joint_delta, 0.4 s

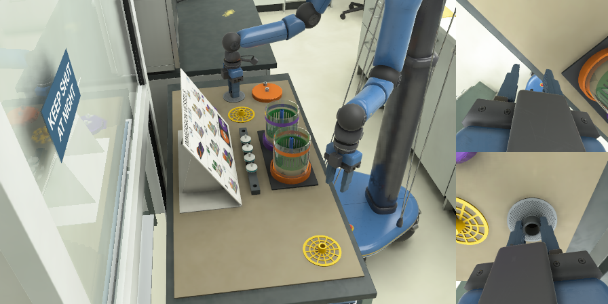R joints -13 24 64 0 -88 -3, 565 -108 27, 0 0 -100, 27 -96 0, 30. L joints 52 0 104 1 -96 -18, 322 522 76, 10 12 -99, 57 -82 -4, 44. Torso joints 832. Base. Camera 698 1459 1026, -5 -77 -64, -99 10 -5

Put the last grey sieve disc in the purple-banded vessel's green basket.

R475487601500413495470 L501500499500500499500 B500500500
